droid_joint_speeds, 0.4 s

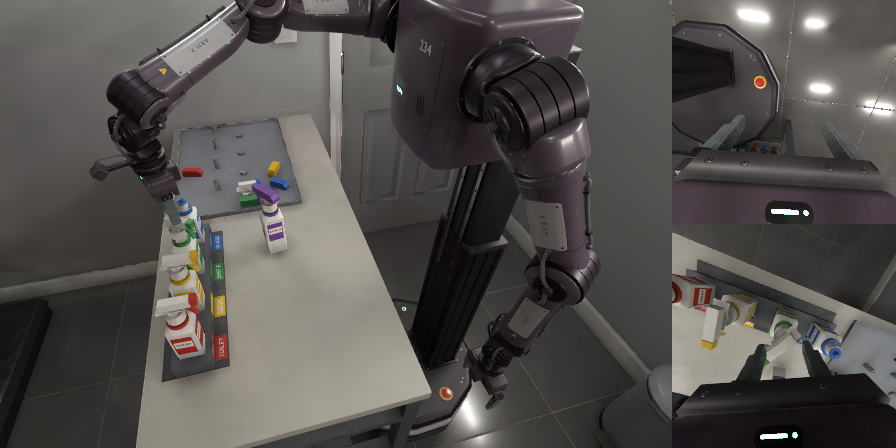R joints 99 0 -131 44 -66 35 -65, 638 -95 1081, 0 -1 -100, 40 -92 1, 52. L joints -23 21 -58 36 8 -6 59, -59 280 568, -1 0 -100, 0 100 0, 110. Torso joints 901. Base. Camera 453 595 1625, -20 -70 -69, -96 28 0

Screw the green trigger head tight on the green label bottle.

[-0.01, 0.01, 0.00, 0.00, 0.01, -0.01, -2.15, 0.53, 0.01, -0.02, 0.00, -0.04, 0.00, 0.02, 0.00, 0.00, 0.003, 0.000, 0.000, 0.000]
